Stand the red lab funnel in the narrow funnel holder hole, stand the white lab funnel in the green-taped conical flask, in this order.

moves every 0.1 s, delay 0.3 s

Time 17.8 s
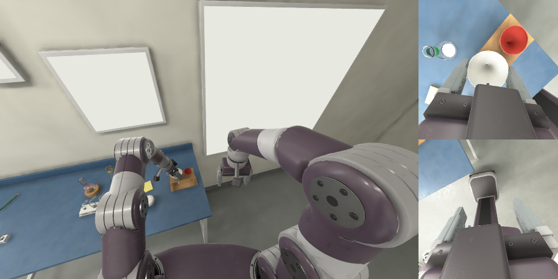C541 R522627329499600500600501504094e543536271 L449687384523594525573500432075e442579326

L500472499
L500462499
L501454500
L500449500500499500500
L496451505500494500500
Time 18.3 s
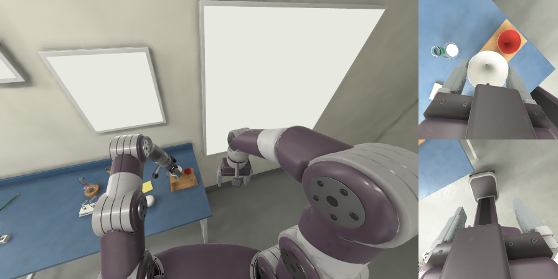C541 R523627329499600500600501504094e543536271 L449678383523594525573500432075e442574324

L490455511499488500500
L481469521499485500500
L472483531500483500500
L468494537500482500500
L468502536501483501500
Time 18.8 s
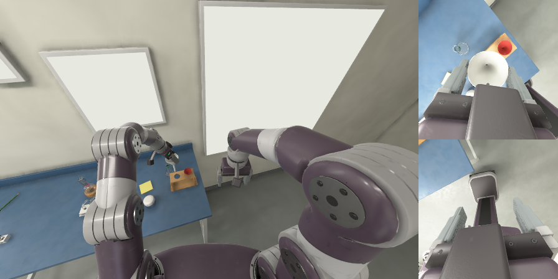C541 R522627329499600501600501504094e543536271 L446653388520594528581500441075e443561315

L472513530501484501500
L479522523501485500500
L488523512501489500500
L496518503501495501500
L500510500
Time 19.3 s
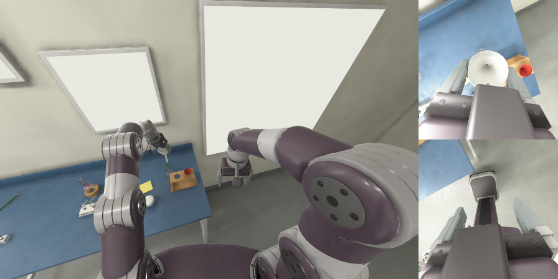C541 R523627329499600501600501504094e543536271 L430654405510594532595500470075e438572323

hold
L500499499501500500500
hold
hold
L501504498
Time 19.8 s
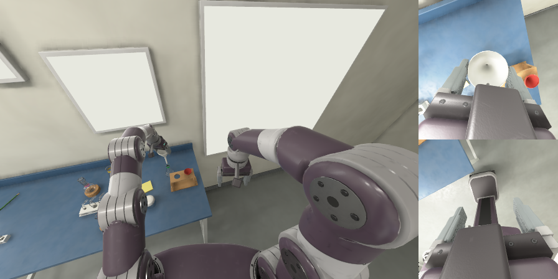C541 R522627329499600501600501504094e543536271 L428661408508594533597500477075e437579327

L501509497
L501512498
L501514499
L501522499
L501530498
